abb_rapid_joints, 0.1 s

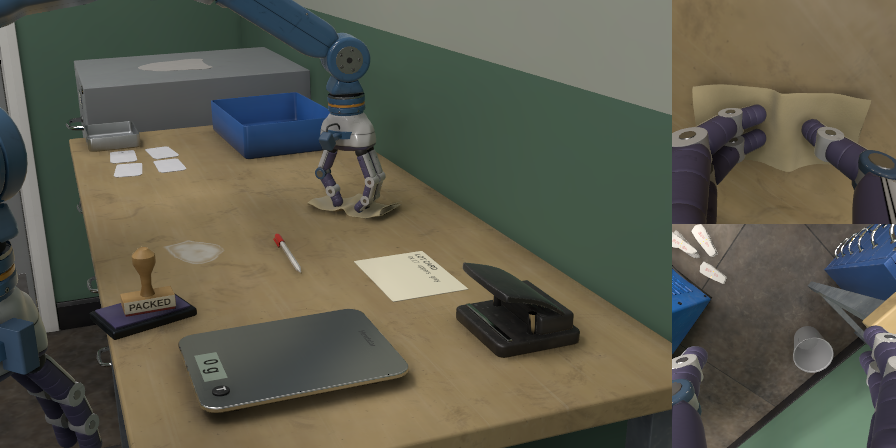R joints 121 0 67 0 -53 -90, 659 -226 92, 0 0 -100, 0 100 0, 126, tips 0 -75 146, 12 74 147, -12 74 147. L joints 114 53 51 -22 -55 -41, 500 661 18, 1 1 -100, -100 6 -1, 29, tips 0 24 146, 12 -23 147, -12 -23 147. Torso joints 748. Camera 1105 -581 460, -43 84 -33, 89 45 -3
T_ROB_R: MoveAbsJ [120.8,0.0,66.6,0.0,-53.3,-90.0], vmax, fine, tool0;
T_ROB_R: g_MoveTo 126.1;
T_ROB_R: Set_thumb [0.0,-74.9,145.6];
T_ROB_R: Set_index [11.5,73.6,146.7];
T_ROB_R: Set_middle [-11.5,73.6,146.7];
T_ROB_L: MoveAbsJ [114.2,52.8,50.8,-22.0,-55.0,-41.4], vmax, fine, tool0;
T_ROB_L: g_MoveTo 29.3;
T_ROB_L: Set_thumb [0.0,23.7,145.6];
T_ROB_L: Set_index [11.5,-22.7,146.8];
T_ROB_L: Set_middle [-11.5,-22.7,146.9];
Set_torso [748.4];

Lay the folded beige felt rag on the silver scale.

T_ROB_R: MoveAbsJ [120.7,-0.1,66.4,0.0,-53.5,-89.9], vmax, fine, tool0;
T_ROB_L: MoveAbsJ [113.0,52.6,50.0,-21.2,-55.4,-41.8], vmax, fine, tool0;
T_ROB_L: g_MoveTo 20.1;
T_ROB_L: Set_thumb [0.0,18.8,145.6];
T_ROB_L: Set_index [11.5,-17.7,146.7];
T_ROB_L: Set_middle [-11.5,-16.8,146.8];
